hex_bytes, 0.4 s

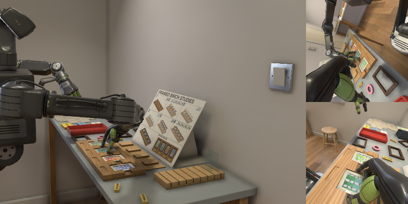R -199 430 1329, -38 90 -20, -44 2 90, 46, tips 15 6 125, 15 89 126, 6 44 68, -10 41 61, -22 40 55. L -388 290 1537, 41 90 16, -35 -1 94, 64, tips 15 7 124, 15 -100 125, 6 -44 75, -10 -40 66, -22 -39 59. Base. Camera 461, 0 16 99, 100 -3 0

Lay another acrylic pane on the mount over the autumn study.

81260B6967EC6747FE7477FE7BC8007FF8258008007FF8438017F482380A7F382980080080080080080056D800800800800800800800800800800800800800800800800800800
